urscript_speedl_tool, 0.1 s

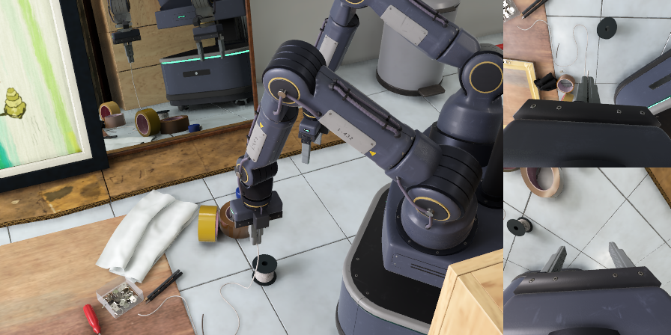R 177 1215 1461, 0 100 0, 42 0 91, 82. L 19 1184 1096, 0 100 0, 95 0 32, 0. Camera 1465, 1 66 75, 100 -1 0

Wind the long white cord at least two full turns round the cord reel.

speedl(in_tool([0.000, 0.000, 0.000, 0.00, 0.00, 0.00]), a=5) # right
rq_move(65) # right
speedl(in_tool([-0.021, -0.110, -0.207, 0.00, 0.00, 0.00]), a=5) # left
rq_move(255) # left
